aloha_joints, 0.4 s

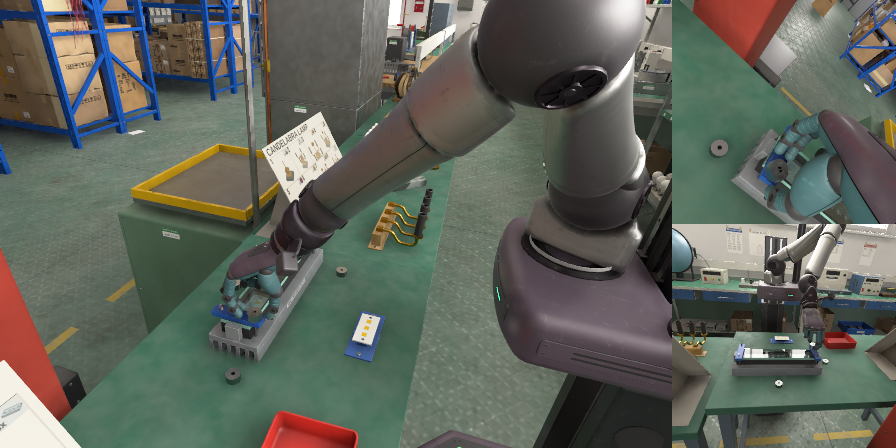R joints -60 56 -54 116 -57 -29 92, 525 134 915, 0 -1 -100, 99 12 0, 36, tips 15 21 124, 23 72 125, 7 73 125, -10 40 66, -21 39 60. Torso joints 752. Base. Camera 258 587 1376, 24 -84 -49, -95 -30 4
[-1.049, 0.976, -0.937, 2.027, -1.001, -0.505, 1.604, 0.38, 0.015, 0.021, 0.124, 0.023, 0.072, 0.125, 0.007, 0.073, 0.125, -0.010, 0.040, 0.066, -0.021, 0.039, 0.060, 0.752, 0.000, 0.000, 0.000]

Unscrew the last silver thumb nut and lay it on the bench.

[-1.045, 0.977, -0.935, 2.024, -1.003, -0.513, 1.596, 0.23, 0.015, 0.029, 0.124, 0.023, 0.065, 0.125, 0.006, 0.065, 0.125, -0.010, 0.040, 0.065, -0.021, 0.040, 0.059, 0.752, 0.000, 0.000, 0.000]
